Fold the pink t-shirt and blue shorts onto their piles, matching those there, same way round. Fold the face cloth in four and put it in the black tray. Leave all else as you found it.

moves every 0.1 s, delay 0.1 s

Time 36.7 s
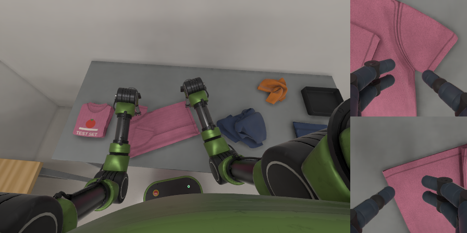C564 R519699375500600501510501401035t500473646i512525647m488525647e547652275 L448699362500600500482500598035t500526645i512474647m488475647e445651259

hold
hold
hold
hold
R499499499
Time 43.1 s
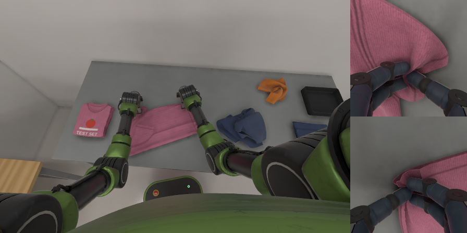C563 R514721381500600500512500401000t500495641i512506644m488507644e544650283 L445721373500600500486500599000t500506641i512494644m488493644e445648270

R501496498501499500500 L502491495501500500500
R502493498502499500500 L502485494502500501500
R502490498503500500500i500485493 L504480492503500501500
R502489497504500501500 L504479490503499501500
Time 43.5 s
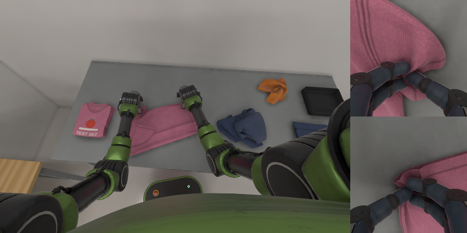C564 R515719380500600501513501401000t500495641i512506644m488507644e544650281 L446718371499600502486498599000t500506641i512494644m488493644e445649267

R502489497505500501500 L505480488504498501500
R502490497505500502500t500517490m500483492 L505481487504498501500
R503491496505500502500 L506482485505497502500
R502491495506500502500 L506482483506496502500
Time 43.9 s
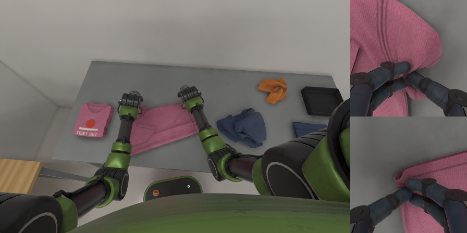C564 R515715380498600507513507401000t500495641i512506644m488507644e546651277 L448710367497600507483493598000t500506641i512494644m488493644e446651259

R503493492506500502500 L507484481507495502500
R502493492507500502500 L507486480507495502500
R503494491507500503500 L507489479506495502500
R503495491506500503500 L507491479506495501500
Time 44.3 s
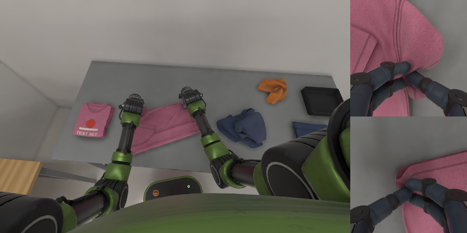C564 R516713378496599514512514402000t500495641i512506644m488507644e547652272 L449706361495599514479485597000t500506641i512494644m488493644e446653252

R503496491506500503500 L508493478506494501500
R503496491506500502500 L508494478506494501500
R503497491506500502500 L508495477506494501500
R504498490506500502500 L508496476507494501500
